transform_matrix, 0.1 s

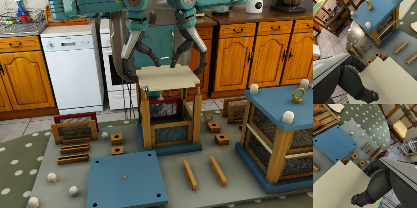R 513 -86 291, -2 52 -86, -1 -86 -52, 69, tips 15 5 125, 21 89 125, 4 89 125. L 515 46 288, -1 -41 -91, 1 -91 41, 71, tips 15 -4 124, 21 -89 125, 4 -90 125. Base. Camera 1287 -175 591, -87 13 -48, 17 99 -3
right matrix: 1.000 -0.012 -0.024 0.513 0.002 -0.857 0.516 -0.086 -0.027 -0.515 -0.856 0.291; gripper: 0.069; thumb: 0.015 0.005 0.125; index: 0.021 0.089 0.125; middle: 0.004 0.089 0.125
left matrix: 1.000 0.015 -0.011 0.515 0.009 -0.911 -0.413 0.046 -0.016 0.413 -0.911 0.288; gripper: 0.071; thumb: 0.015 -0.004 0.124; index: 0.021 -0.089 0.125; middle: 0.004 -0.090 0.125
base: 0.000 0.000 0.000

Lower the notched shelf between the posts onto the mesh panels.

right matrix: 1.000 -0.008 -0.024 0.512 0.006 -0.848 0.529 -0.080 -0.025 -0.529 -0.848 0.275; gripper: 0.054; index: 0.021 0.081 0.126; middle: 0.005 0.081 0.125
left matrix: 1.000 0.008 -0.019 0.513 -0.001 -0.904 -0.427 0.041 -0.020 0.427 -0.904 0.271; gripper: 0.056; index: 0.021 -0.081 0.125; middle: 0.004 -0.082 0.125
